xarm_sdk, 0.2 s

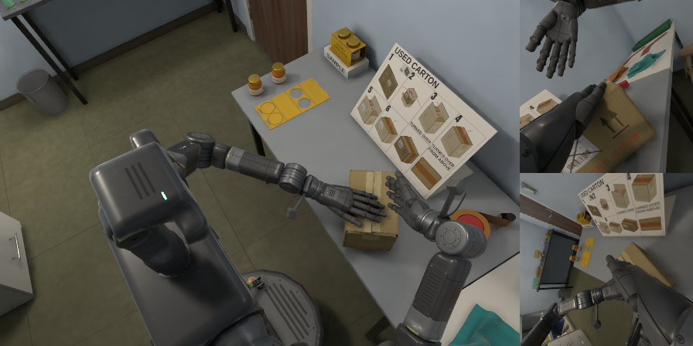R 438 -42 308, -55 81 -18, 71 34 -62, 28, tips 55 104 74, 26 141 100, 5 154 102, -18 147 95, -40 123 85. L 433 2 77, 26 -39 -88, -51 72 -47, 29, tips 55 -104 75, 27 -143 97, 4 -153 103, -18 -145 98, -40 -123 86. Base. Camera 89 -280 1123, 17 48 -86, 83 -54 -14
right.set_servo_cartesian([438.2, -41.9, 307.8, -106.3, -50.0, 46.8])
right.set_gripper_position(252)
right.move_thumb(55.4, 103.7, 74.5)
right.move_index(26.1, 140.8, 100.4)
right.move_middle(4.7, 153.6, 101.8)
right.move_ring(-18.3, 147.1, 95.2)
right.move_little(-40.0, 122.7, 85.4)
left.set_servo_cartesian([432.7, 2.3, 77.1, -152.0, -0.3, -145.1])
left.set_gripper_position(258)
left.move_thumb(55.1, -103.9, 74.6)
left.move_index(27.1, -143.0, 97.3)
left.move_middle(4.4, -153.0, 102.8)
left.move_ring(-17.8, -144.8, 97.7)
left.move_little(-39.5, -122.8, 85.6)
base.move(0.0, 0.0, 0.0)

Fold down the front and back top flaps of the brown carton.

right.set_servo_cartesian([438.4, -42.0, 307.5, -106.3, -50.0, 46.8])
right.move_thumb(56.9, 102.7, 75.0)
right.move_index(26.2, 142.6, 98.2)
right.move_ring(-18.2, 147.1, 95.3)
right.move_little(-40.2, 122.6, 84.7)
left.set_servo_cartesian([431.4, 3.9, 69.6, -153.7, -0.1, -145.2])
left.set_gripper_position(270)
left.move_thumb(57.1, -102.6, 75.7)
left.move_index(27.3, -141.9, 98.4)
left.move_middle(4.4, -154.5, 98.3)
left.move_ring(-17.4, -144.9, 97.6)
left.move_little(-38.9, -121.2, 87.1)
base.move(0.1, 0.1, 0.0)
